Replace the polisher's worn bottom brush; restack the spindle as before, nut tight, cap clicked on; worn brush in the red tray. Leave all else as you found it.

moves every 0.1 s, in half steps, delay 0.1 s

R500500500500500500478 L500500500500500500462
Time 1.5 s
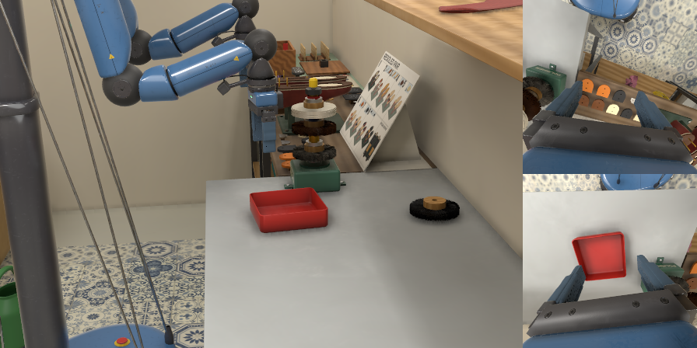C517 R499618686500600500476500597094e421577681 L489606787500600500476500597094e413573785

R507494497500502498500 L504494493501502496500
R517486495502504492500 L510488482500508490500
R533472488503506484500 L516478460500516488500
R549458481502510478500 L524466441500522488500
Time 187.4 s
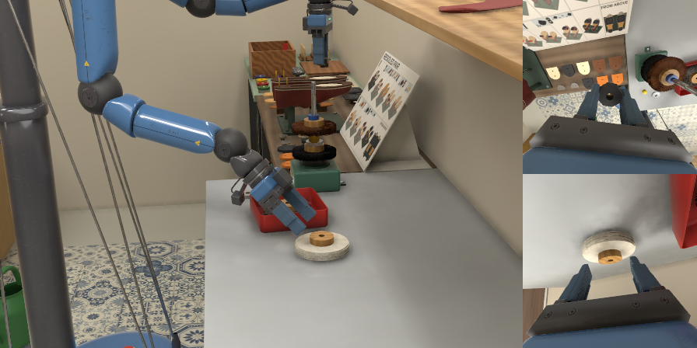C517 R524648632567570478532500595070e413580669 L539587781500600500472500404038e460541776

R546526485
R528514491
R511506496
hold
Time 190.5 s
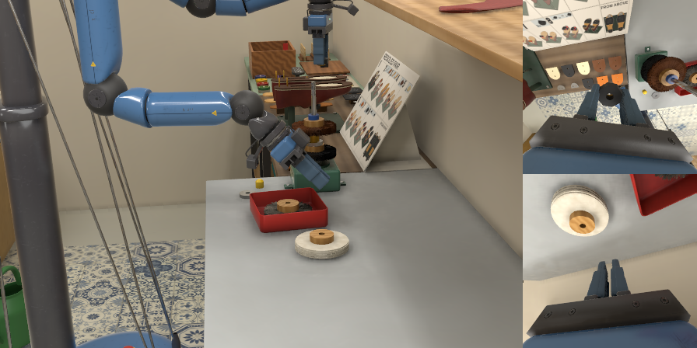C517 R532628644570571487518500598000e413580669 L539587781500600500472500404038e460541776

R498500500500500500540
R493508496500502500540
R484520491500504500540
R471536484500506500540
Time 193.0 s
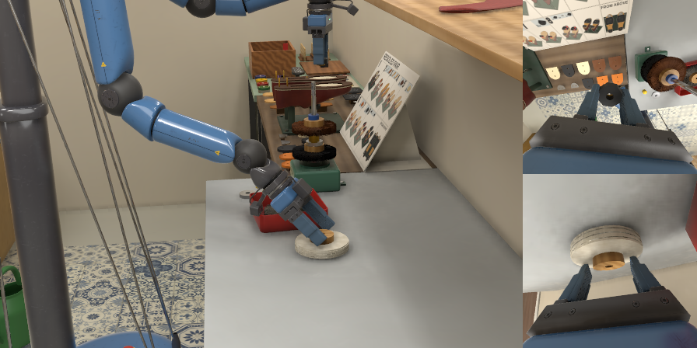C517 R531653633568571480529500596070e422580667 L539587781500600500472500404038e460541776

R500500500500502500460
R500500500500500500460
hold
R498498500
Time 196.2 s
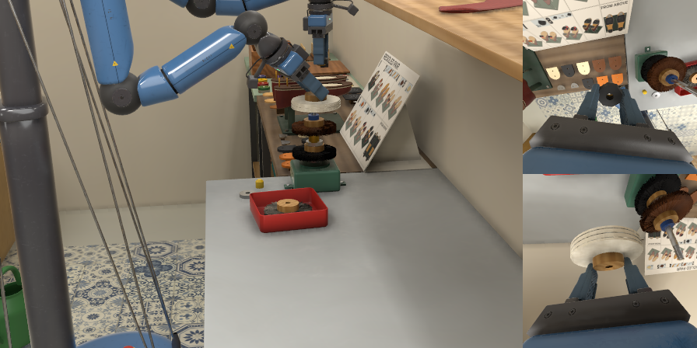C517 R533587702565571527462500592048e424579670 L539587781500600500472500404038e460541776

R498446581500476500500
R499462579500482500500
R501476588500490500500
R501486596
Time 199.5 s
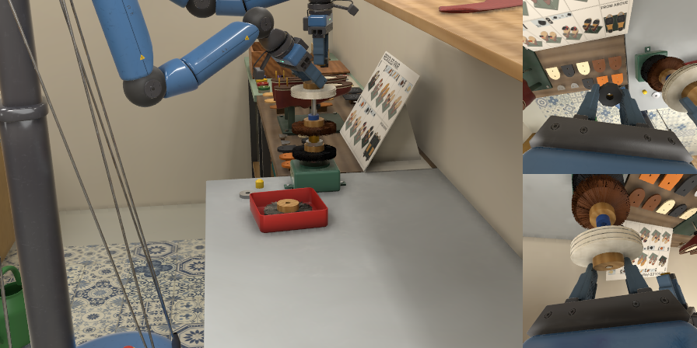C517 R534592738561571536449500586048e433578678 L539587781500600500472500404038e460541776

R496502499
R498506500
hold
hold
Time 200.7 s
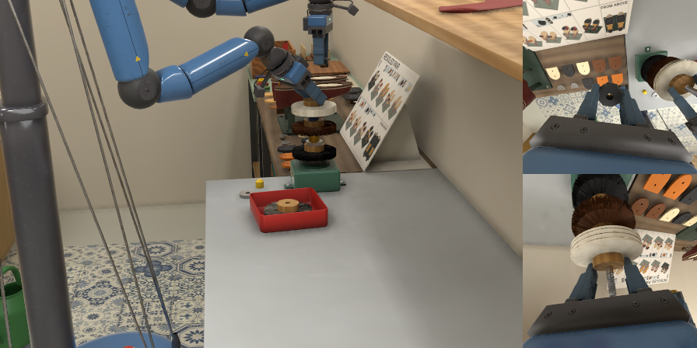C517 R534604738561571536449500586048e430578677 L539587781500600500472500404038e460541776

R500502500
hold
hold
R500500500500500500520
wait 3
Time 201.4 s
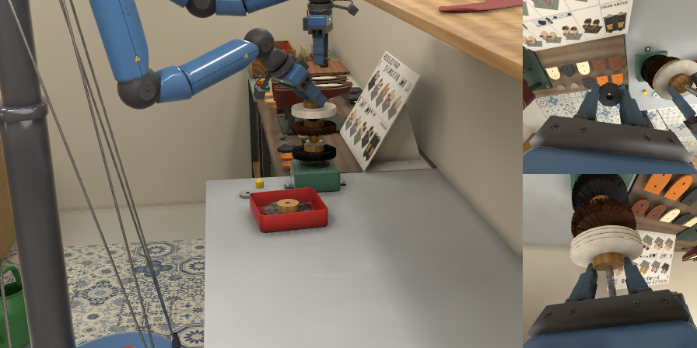C517 R534604738561571536449500586048e430578677 L539587781500600500472500404038e460541776

hold
hold
hold
hold
R493496496
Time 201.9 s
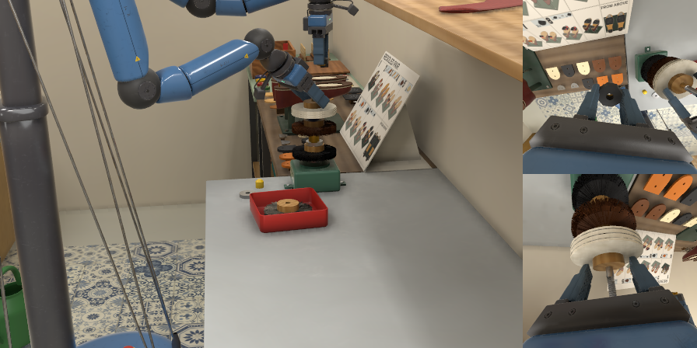C517 R534604738561571536449500586068e430578677 L539587781500600500472500404038e460541776

R480492488
R460486476
R438478463
R427486459500500500494
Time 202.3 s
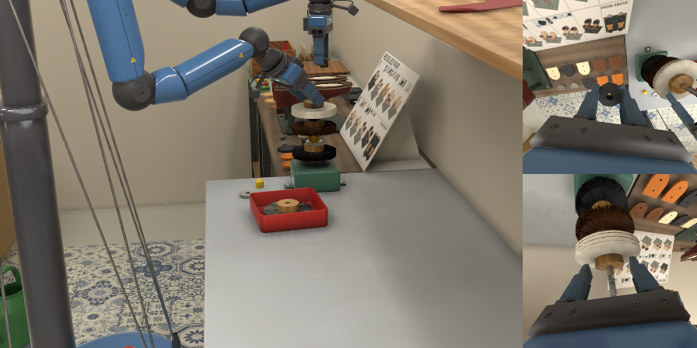C517 R527602734561571536449500586068e423580672 L539587781500600500472500404038e460541776

R426512461500498500500
R431540466500496500500
R438564473500496500500
R441576476500496500500
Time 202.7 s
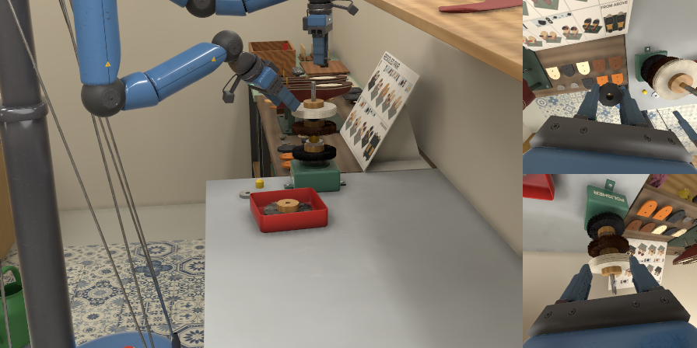C517 R511607726560571537448500585064e407579662 L539587781500600500472500404038e460541776

R441580476500496500500
R439578478500496500500
R437578477500496500500
R438578475500494500500
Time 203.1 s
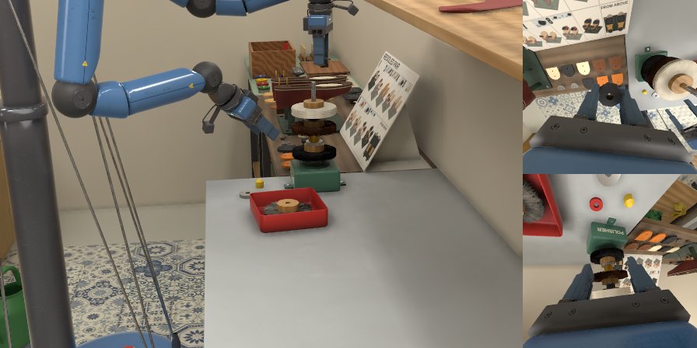C517 R498624721559571539445500584062e395576654 L539587781500600500472500404038e460541776

R440578476
R441576476500496500500
R441574478500494500500
R451562482
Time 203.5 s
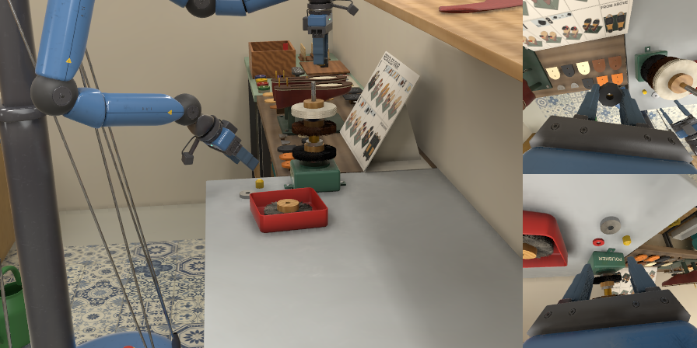C517 R485642716558570541442501581062e388573648 L539587781500600500472500404038e460541776

R466544487500498502500
R481524492
hold
hold
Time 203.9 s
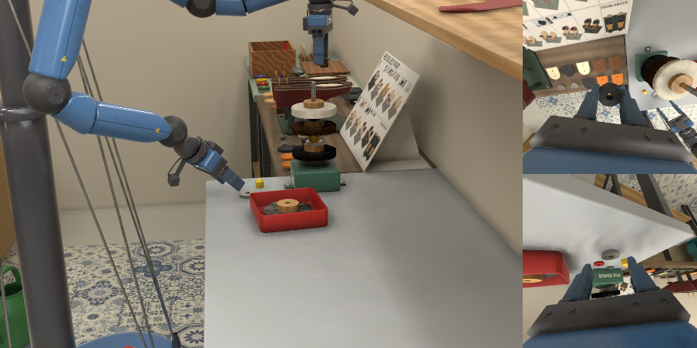C517 R478650714557571542441500581062e387572647 L539587781500600500472500404038e460541776

hold
hold
hold
R510508510
R525518519
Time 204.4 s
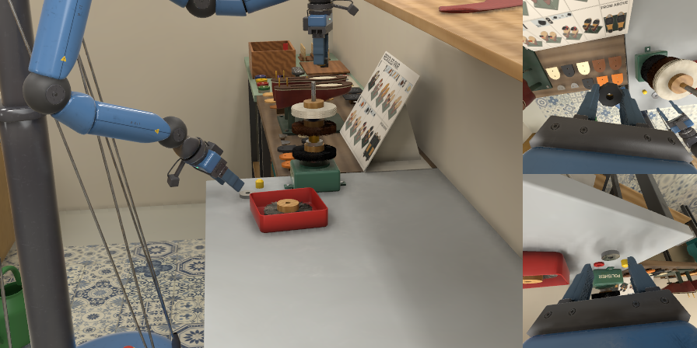C517 R479651715557571542441500581062e389573647 L539587781500600500472500404038e460541776

R539528530
R546534536
R537526530
R523516517
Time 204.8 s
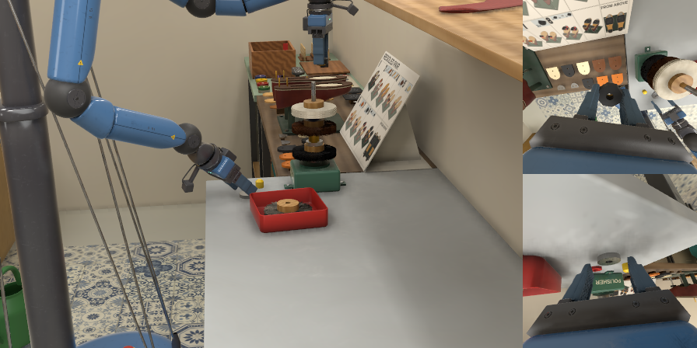C517 R488657721557571542441500581062e398577655 L539587781500600500472500404038e460541776

R509506508
hold
hold
hold
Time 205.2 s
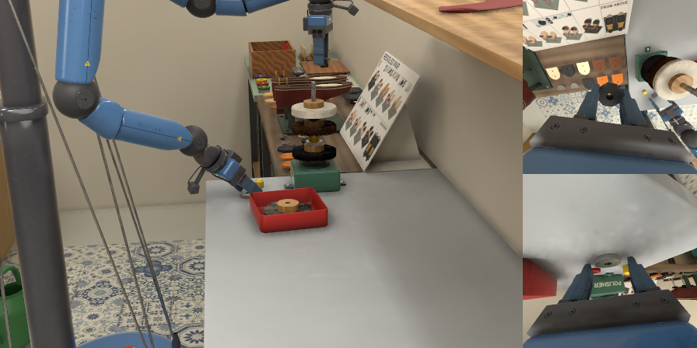C517 R489658722557571542441500581062e400577656 L539587781500600500472500404038e460541776

R502500500500500500460
R502500500500500500460
R500500500500500500460
hold
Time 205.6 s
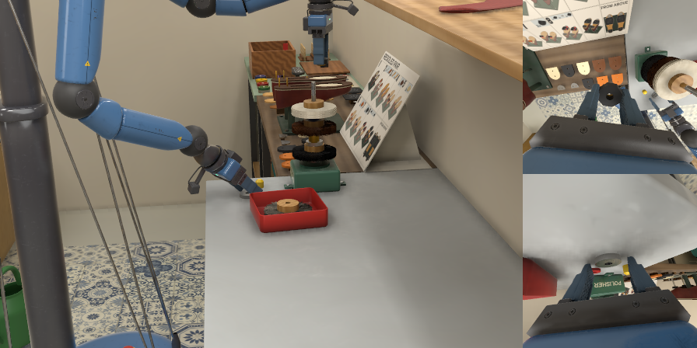C517 R489658722557571542441500581052e400577656 L539587781500600500472500404038e460541776

R498500500500500500460
R498500500500500500460
hold
hold
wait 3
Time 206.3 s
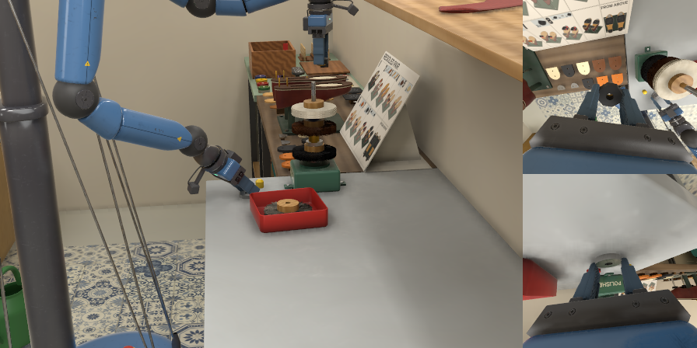C517 R489658722557571542441500581040e400577656 L539587781500600500472500404038e460541776

hold
R500502498
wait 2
R500486500
R500464500
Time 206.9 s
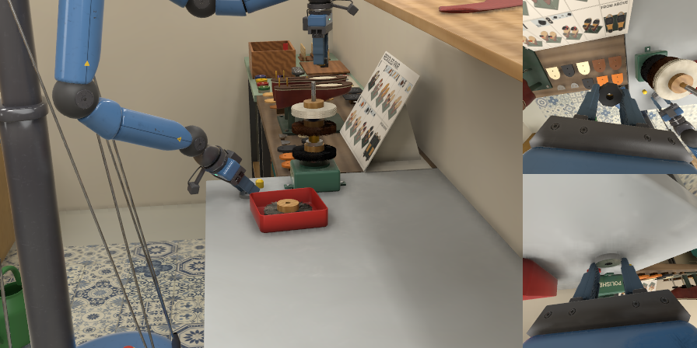C517 R489658722557571542441500581040e399577656 L539587781500600500472500404038e460541776

R507432504
R511412504
R523402509502502498500
R534402513502504498500
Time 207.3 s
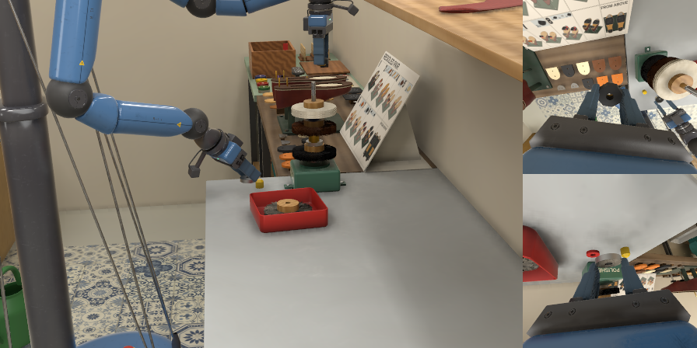C517 R491642723557571542441500581040e396576654 L539587781500600500472500404038e460541776

R544404517500504500500
R548406518500504500500
R549408518500506500500
R548408518
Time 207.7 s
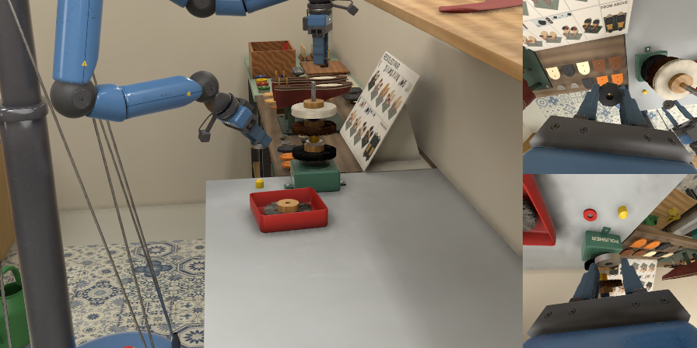C517 R501621726558571540444500583040e402578658 L539587781500600500472500404038e460541776

R546406517500504500500
R546406517500506500500
R548406518
R549408518500504498500
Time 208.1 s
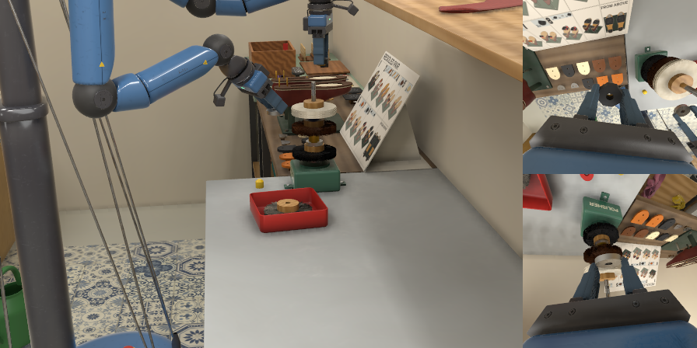C517 R511600730559571538447500585040e414580667 L539587781500600500472500404038e460541776

R559420522500504498500
R570434526500504500500
R574462529
R568490526
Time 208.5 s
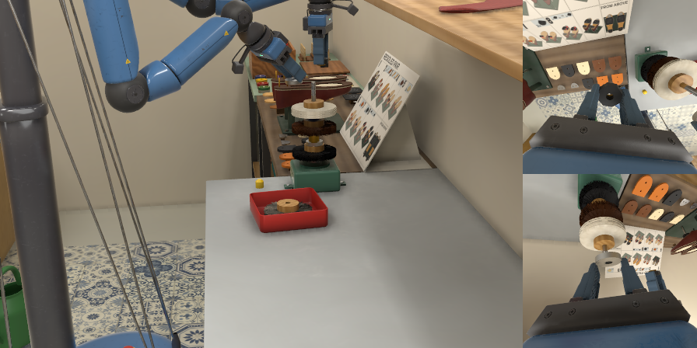C517 R525584735561571536449500586040e431578677 L539587781500600500472500404038e460541776

R544510517
R517520507
R502514500
hold
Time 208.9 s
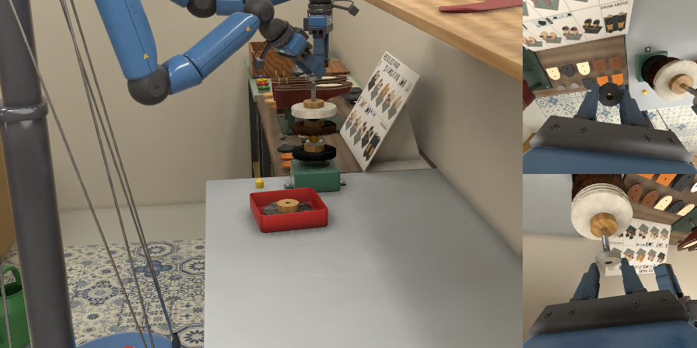C517 R534587738560571536449500586040e435577679 L539587781500600500472500404038e460541776

R498500500
hold
hold
R500502500498500502500
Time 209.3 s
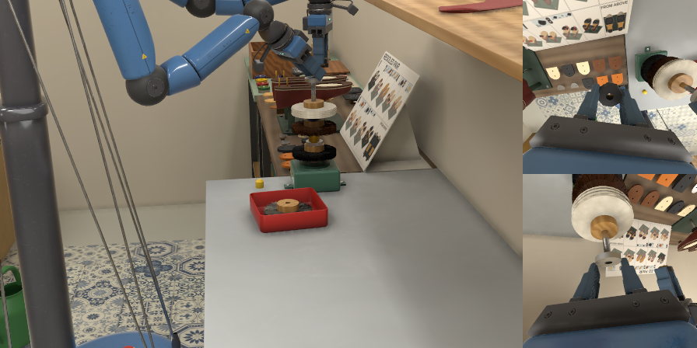C517 R534587738561571536449500586040e435577679 L539587781500600500472500404038e460541776

R498502500497500505500
R498504500
R498508500
R498510500
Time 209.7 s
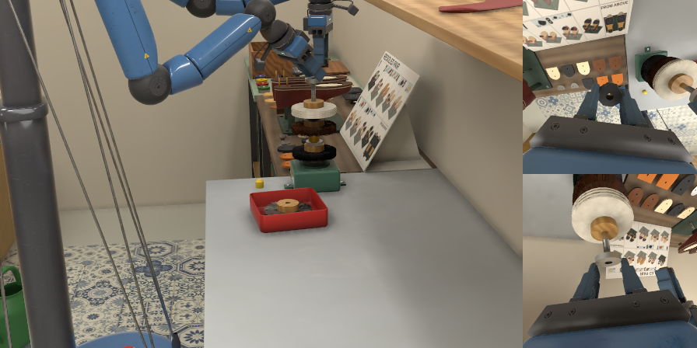C517 R534588738559573535449500586040e436577680 L539587781500600500472500404038e460541776

R500508500
hold
hold
hold
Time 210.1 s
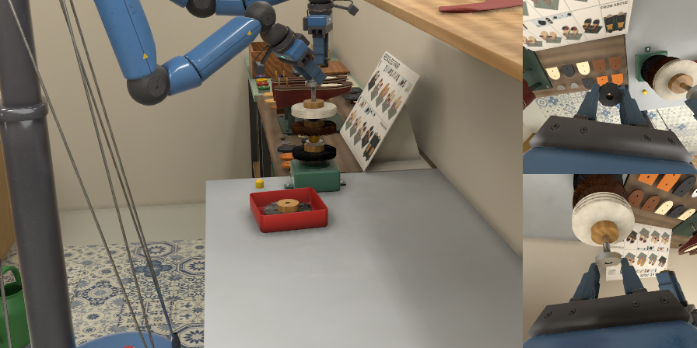C517 R534589738559573535449500586040e435577680 L539587781500600500472500404038e460541776

R498498500
hold
hold
R498498500
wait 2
R502510502
R504524503
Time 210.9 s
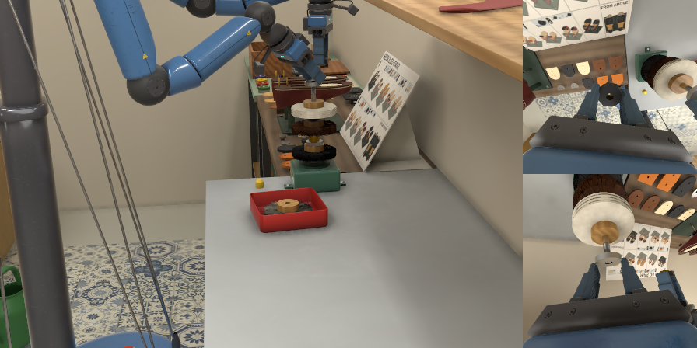C517 R534590738559573535449500586040e435577679 L539587781500600500472500404038e460541776

R502526502
R504522503
R502518500
R502512500
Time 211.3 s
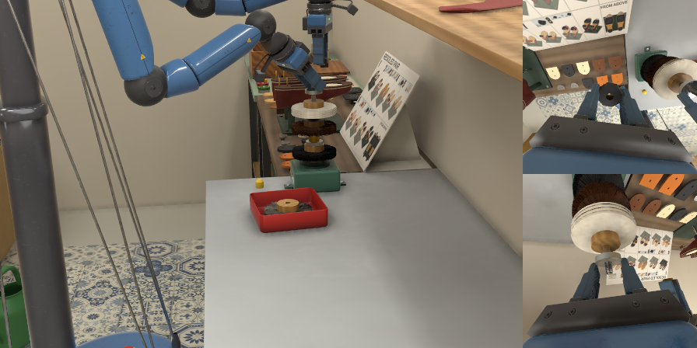C517 R534595738559573535449500586040e434577679 L539587781500600500472500404038e460541776

R500508500
R496504499
R495504497
R495506497
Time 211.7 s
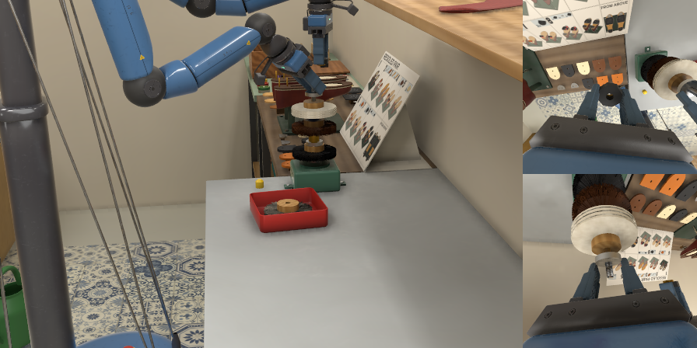C517 R534597738559573535449500586040e433578678 L539587781500600500472500404038e460541776

R498504500
R500504500
hold
hold
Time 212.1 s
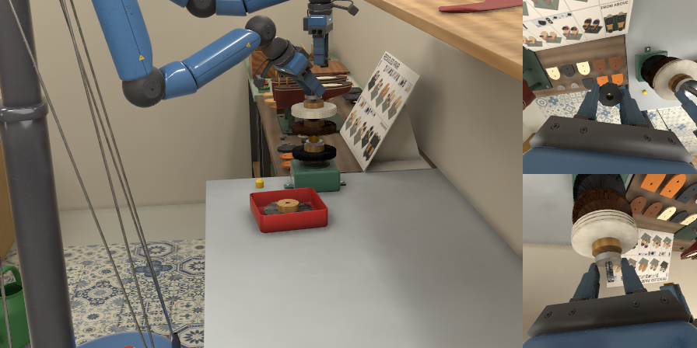C517 R534598738559573535449500586040e433578678 L539587781500600500472500404038e460541776

hold
R500504500
R500510502
R500510500
R500508500
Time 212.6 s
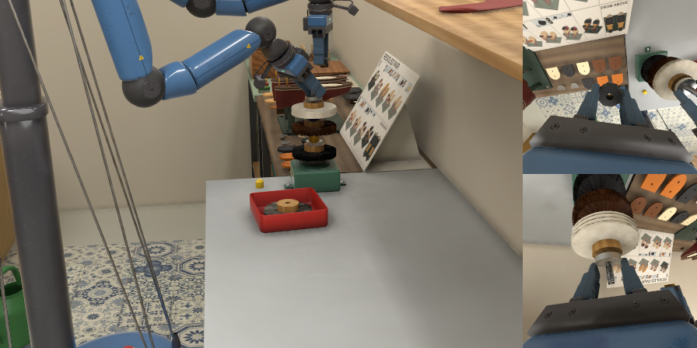C517 R534599738559573535449500586040e433578678 L539587781500600500472500404038e460541776

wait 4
R500500500
hold
hold
R500502500500500500520
hold
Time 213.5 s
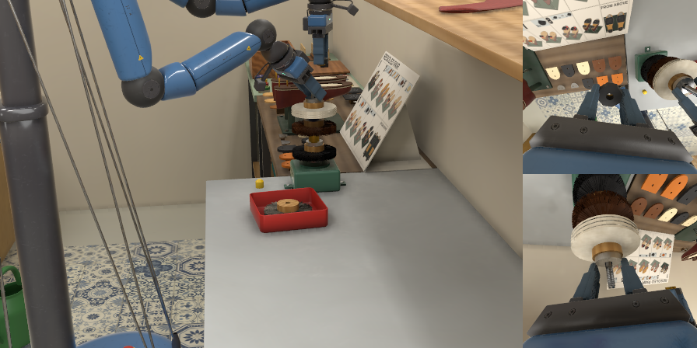C517 R534600738559573535449500586040e433578678 L539587781500600500472500404038e460541776

hold
hold
hold
hold
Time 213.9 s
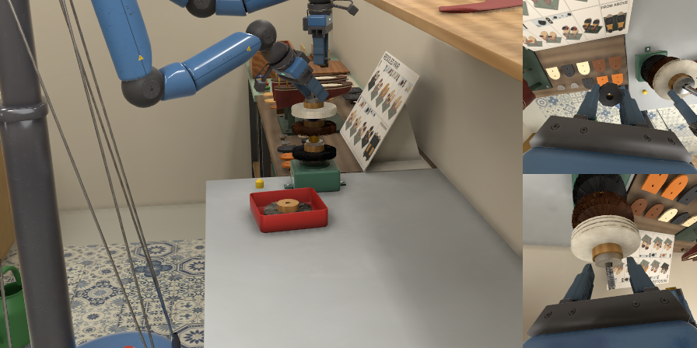C517 R534601738559573535449500586060e433578678 L539587781500600500472500404038e460541776

R493496496
R482492490
R463486479
R444478464
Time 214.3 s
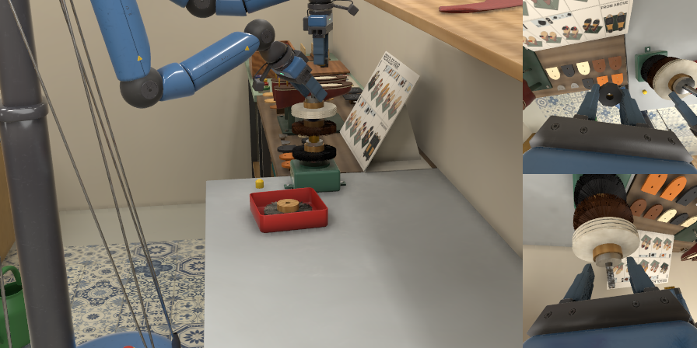C517 R531599736559573535449500586060e429579676 L539587781500600500472500404038e460541776

R435484459500500500490
R438506461
R447536469
R456566475
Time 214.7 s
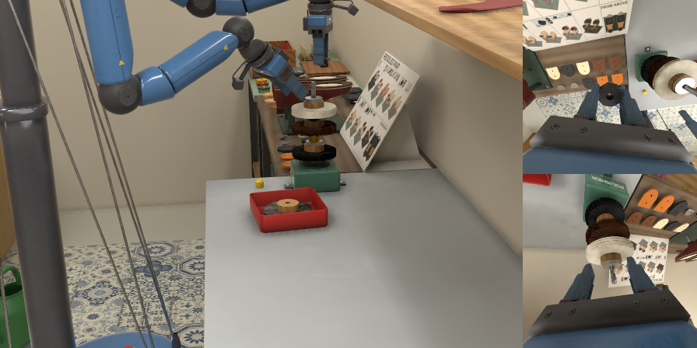C517 R518599728559573535449500586050e416580668 L539587781500600500472500404038e460541776

R462582476500500498500
R464588477
R464588477
R462586476502500498500
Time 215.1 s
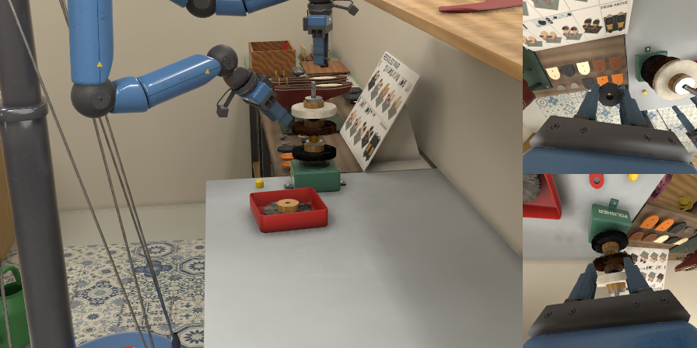C517 R509617723560572535449500586050e404579661 L539587781500600500472500404038e460541776

R462586478
R462586478
R464584477500500498500
R464582477
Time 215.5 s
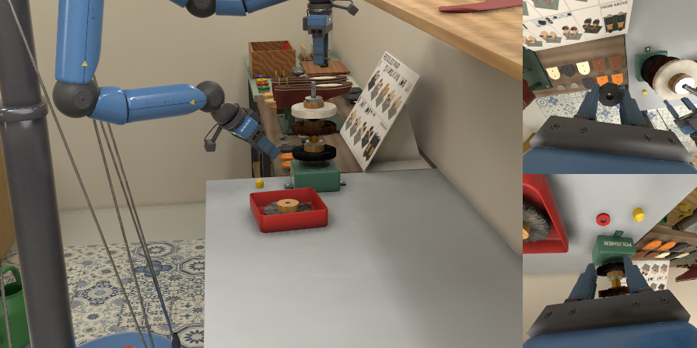C517 R501637718560571536449500586050e397577657 L539587781500600500472500404038e460541776

R471568482
R480546488
R489524494
hold
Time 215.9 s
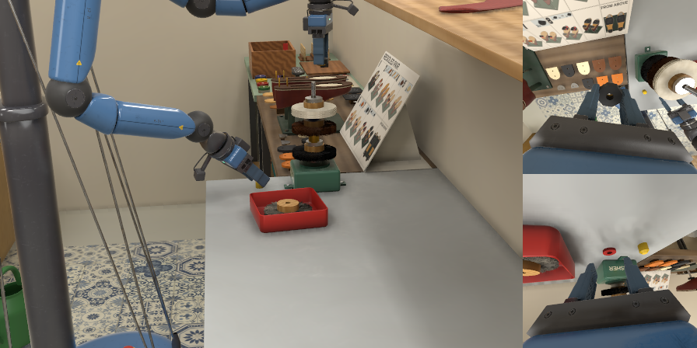C517 R495650715561571536449500586050e396577656 L539587781500600500472500404038e460541776

R498502500
hold
hold
hold
R513506509
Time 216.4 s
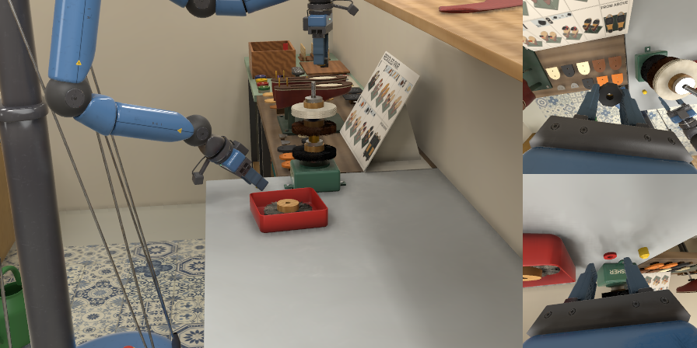C517 R495651715561571536449500586050e396577656 L539587781500600500472500404038e460541776

R526516515
R540528524
R549534530
R540528526
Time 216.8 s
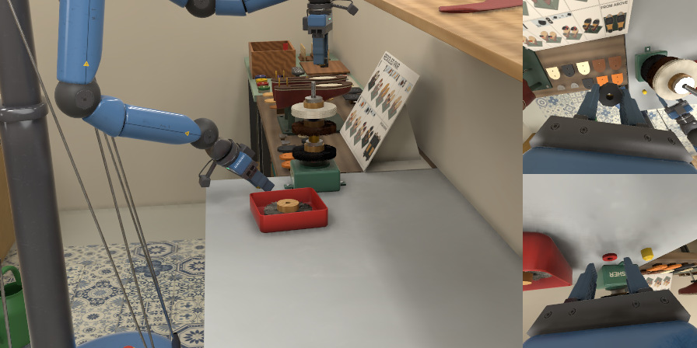C517 R501655719561571536449500586050e406579662 L539587781500600500472500404038e460541776

R524516515
R509506506
hold
hold
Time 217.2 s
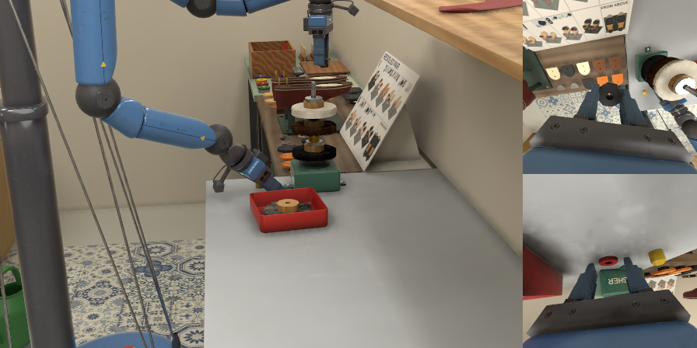C517 R506659722561571536449500586050e410580664 L539587781500600500472500404038e460541776

hold
R500500500500500500460
R500500500500500500460
R500500500500500500460
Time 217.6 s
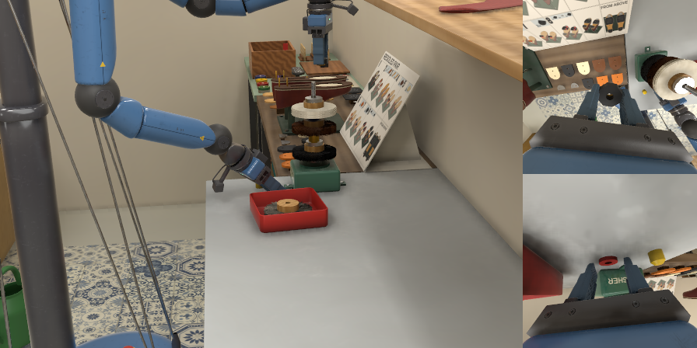C517 R506658722561571536449500586050e410580664 L539587781500600500472500404038e460541776

hold
R498500500500500500462
hold
hold
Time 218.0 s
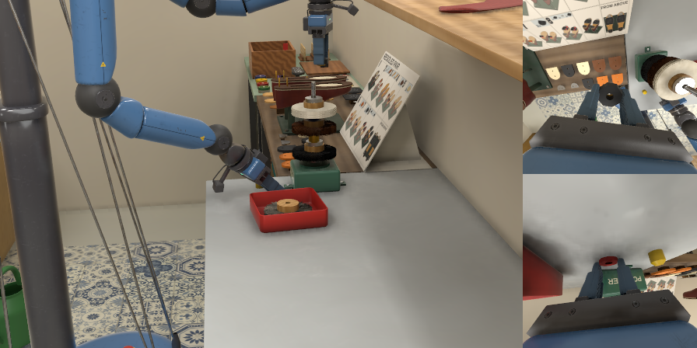C517 R506659722561571536449500586028e410580664 L539587781500600500472500404038e460541776

hold
R500484500
R500466500
R502440500
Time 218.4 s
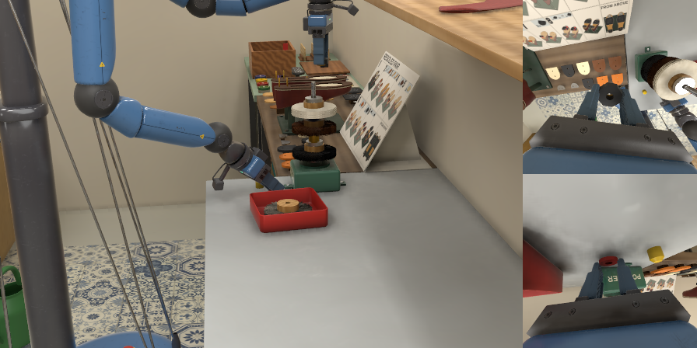C517 R506655722561571536449500586028e408579663 L539587781500600500472500404038e460541776

R505416503
R509406506
R515402509
R518402512
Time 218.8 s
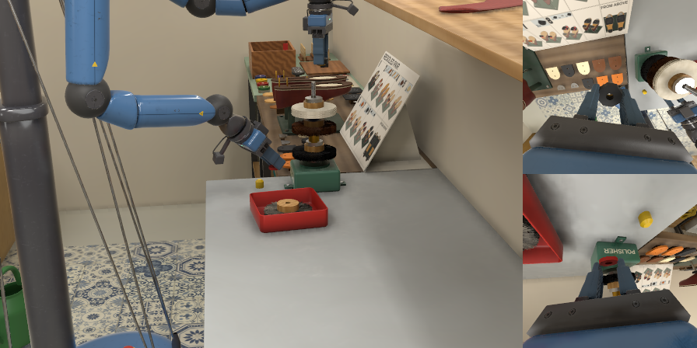C517 R508635723561571536449500586028e405579661 L539587781500600500472500404038e460541776

R520404512
R522404514
R524402515
R526402515
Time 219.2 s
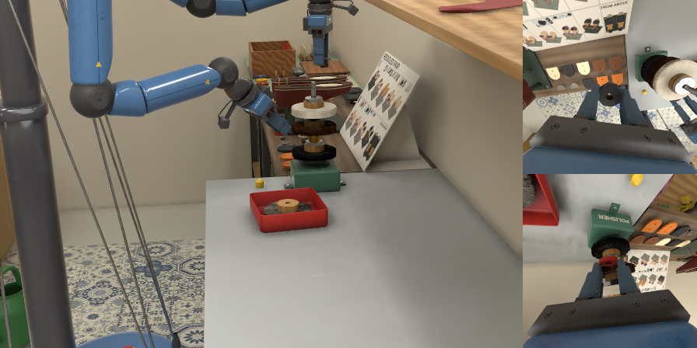C517 R513613725561571536449500586028e409579664 L539587781500600500472500404038e460541776

R527404516
R529406518
R531410520
R542420527
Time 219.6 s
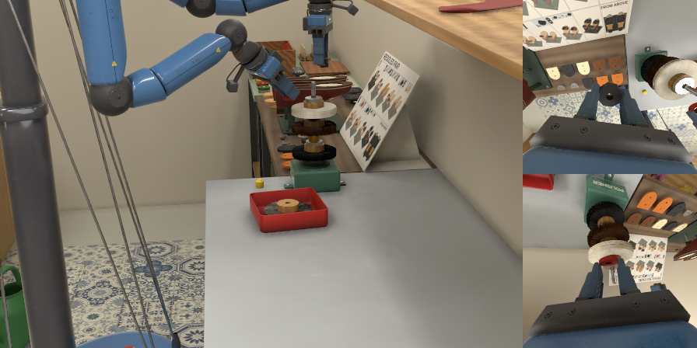C517 R519592729561571536449500586028e420580670 L539587781500600500472500404038e460541776

R553436533
R558466536
R555492533
R535512521
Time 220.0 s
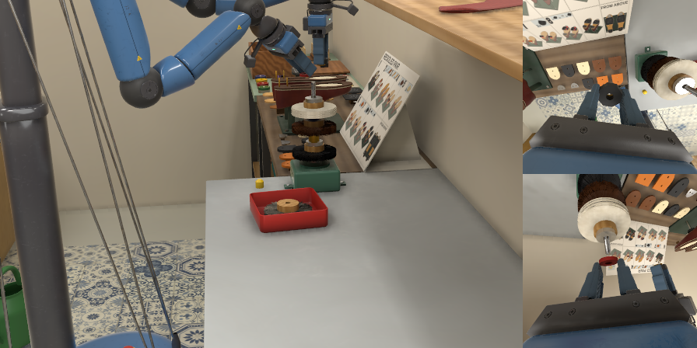C517 R532584737560571536449500586028e434577679 L539587781500600500472500404038e460541776

R513522507
R500514500
R496504499
R498500500
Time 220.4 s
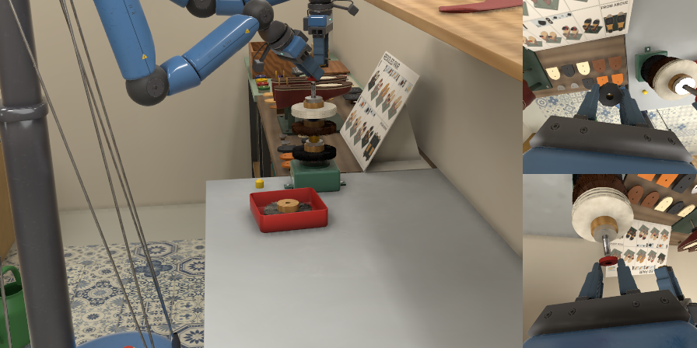C517 R533587738561571536449500586028e435577679 L539587781500600500472500404038e460541776

hold
hold
R500504500
R498506500
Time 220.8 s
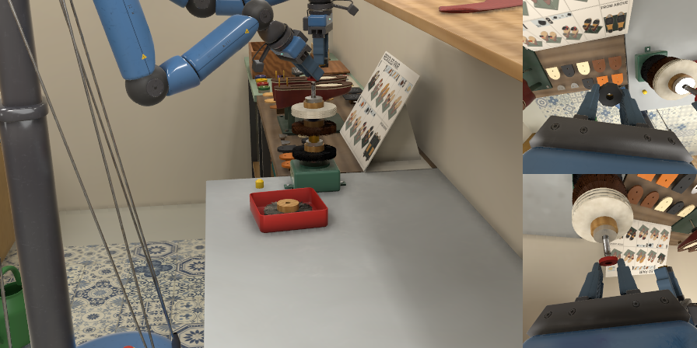C517 R533587738561571536449500586028e434577679 L539587781500600500472500404038e460541776

R498508500
R498510500
R498508500
R500506500
